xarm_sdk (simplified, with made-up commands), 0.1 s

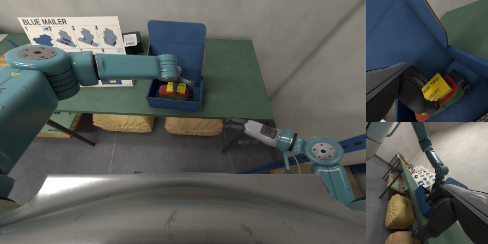R 301 -183 914, 24 40 -88, 52 72 47, 71, tips 15 3 124, 21 89 125, 4 89 125. L 565 34 874, 1 5 -100, -99 12 0, 49, tips 15 -14 124, 21 -78 125, 5 -78 125. Base. Head 0 63. Camera 122 0 1368, 45 0 -89, 0 -100 0
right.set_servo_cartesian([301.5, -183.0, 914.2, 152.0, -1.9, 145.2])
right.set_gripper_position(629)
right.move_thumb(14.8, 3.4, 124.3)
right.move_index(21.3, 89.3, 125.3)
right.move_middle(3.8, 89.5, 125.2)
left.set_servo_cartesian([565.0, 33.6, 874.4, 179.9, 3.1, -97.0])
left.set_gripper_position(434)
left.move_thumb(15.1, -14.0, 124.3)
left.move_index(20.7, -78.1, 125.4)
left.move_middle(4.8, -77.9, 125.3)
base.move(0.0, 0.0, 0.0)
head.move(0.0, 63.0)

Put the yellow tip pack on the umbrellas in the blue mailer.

right.set_servo_cartesian([301.5, -183.1, 914.1, 152.0, -1.9, 145.2])
right.set_gripper_position(630)
right.move_thumb(14.8, 2.7, 124.3)
right.move_index(21.3, 89.5, 125.3)
right.move_middle(3.8, 89.4, 125.2)
left.set_servo_cartesian([564.8, 33.6, 872.3, 180.0, 3.0, -97.0])
left.set_gripper_position(306)
left.move_thumb(16.2, -31.7, 121.7)
left.move_index(20.3, -68.0, 124.2)
left.move_middle(4.2, -69.6, 123.7)
base.move(0.0, 0.1, 0.0)
head.move(0.0, 62.9)
